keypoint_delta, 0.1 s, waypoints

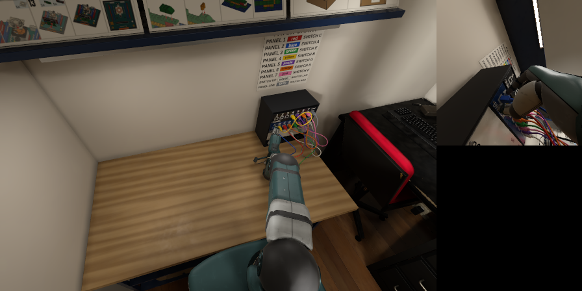R 301 770 787, 22 6 97, 5 -100 5, 17, tips 15 25 124, 15 69 125, 7 44 67. Base. Head -15 49. Camera 1725, 0 75 66, 100 0 0

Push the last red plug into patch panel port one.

R490499480500497500500507500t500501500i501499500m500499505 B500500500
